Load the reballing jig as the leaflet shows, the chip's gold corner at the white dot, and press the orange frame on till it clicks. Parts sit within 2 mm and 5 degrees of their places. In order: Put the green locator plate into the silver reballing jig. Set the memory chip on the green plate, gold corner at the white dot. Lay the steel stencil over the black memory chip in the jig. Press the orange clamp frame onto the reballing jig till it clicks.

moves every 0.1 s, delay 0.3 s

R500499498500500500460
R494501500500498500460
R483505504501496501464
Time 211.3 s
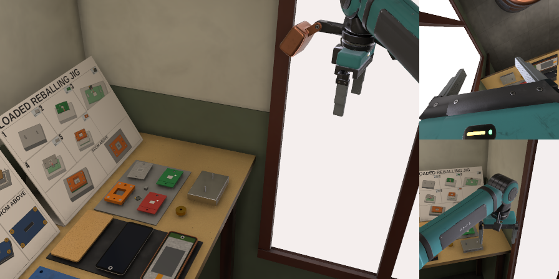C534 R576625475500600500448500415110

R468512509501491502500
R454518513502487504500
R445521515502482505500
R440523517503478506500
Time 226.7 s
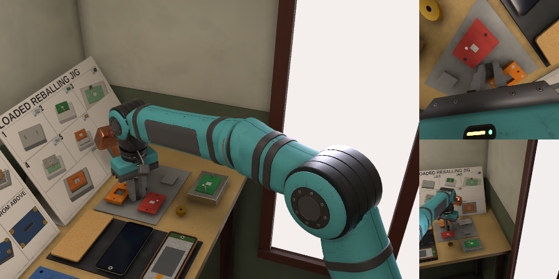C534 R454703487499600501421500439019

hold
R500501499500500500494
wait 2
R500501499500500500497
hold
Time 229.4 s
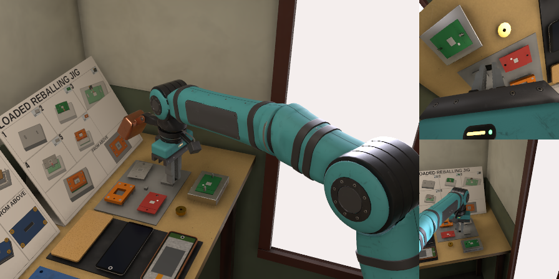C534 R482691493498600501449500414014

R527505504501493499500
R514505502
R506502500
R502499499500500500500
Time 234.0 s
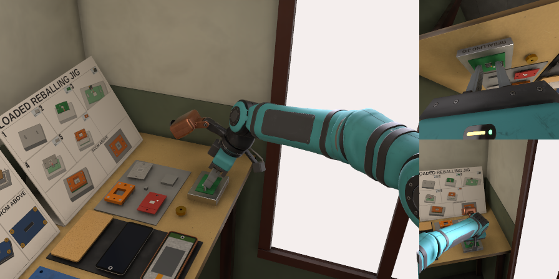C534 R501696497458590514467500406029

R492497502
R489498502
R488498501
R489499500
R493500500
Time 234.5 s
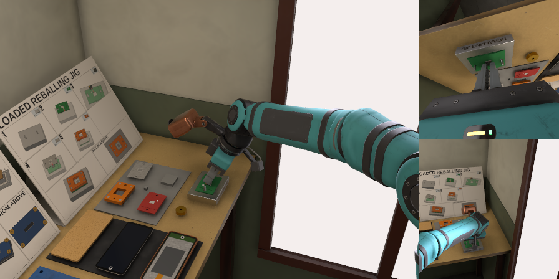C534 R499695498459590514467500406005

R497501500
R499501499
R500501499
R501500499
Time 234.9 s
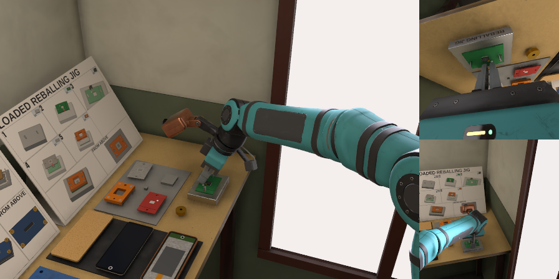C534 R496696498459590514467500406005

R503500499
R504499500
R504499499
R503499500
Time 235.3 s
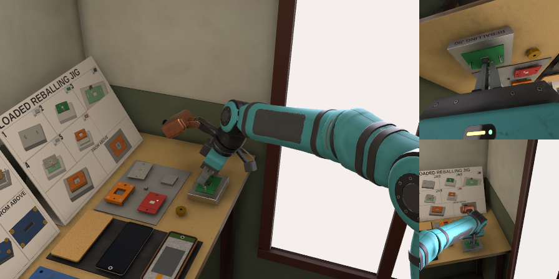C534 R496696498459590514467500406005

R503499499
R503497499
R503495498
R504495497
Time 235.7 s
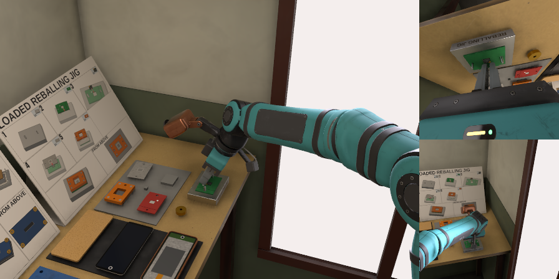C534 R497696498458590514467500406005

R505496496500500500523
R505497496
R504498497
hold
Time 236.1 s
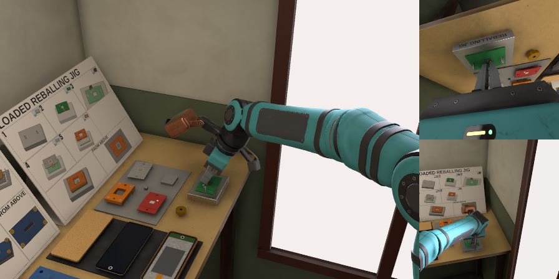C534 R498696498459590514467500406007

hold
hold
hold
hold
hold
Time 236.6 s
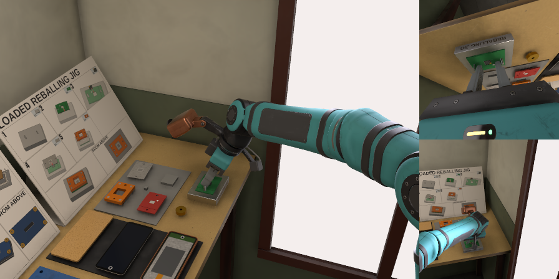C534 R499696497459590514467500406028

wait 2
R499486499501501500500
R494476502501504500500
R479473509501515500500
R462481516500526500500
R452492520500536500500
R452496520501539501535
R456497519501541501500
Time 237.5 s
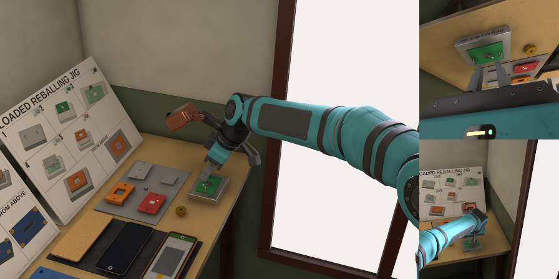C534 R497690498459590517463500407028

R459497517502541501500
R460498517501541500500
R460499517502541500500
R459499518501541500500
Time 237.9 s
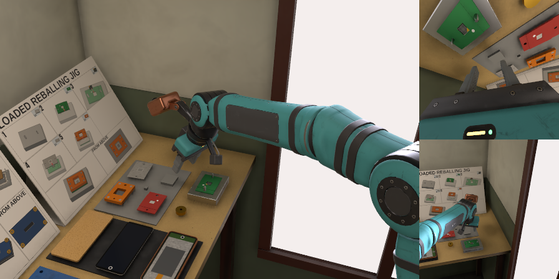C534 R480688506471590533423500436063

R458501518501541500500
R456506518501539500500
R458512518502536500500
R468517513502527500500
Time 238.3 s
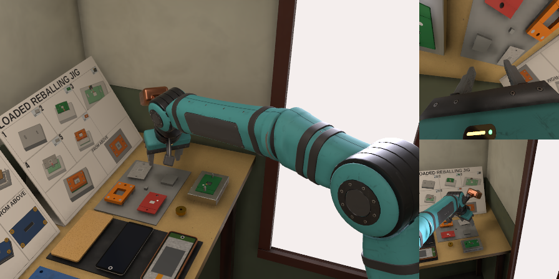C534 R466688512490590543403500478063

R481519508501518500500
R493513502
R498506500
hold
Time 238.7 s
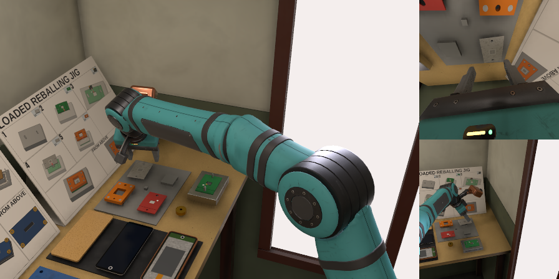C534 R454692517506589545401500514063

R500499499500500500500
hold
hold
R500503499
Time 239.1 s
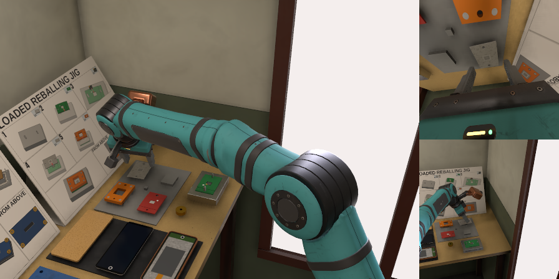C534 R452696518509589544402500521063

R500508499
R500512499
R501511499
R501507498
hold
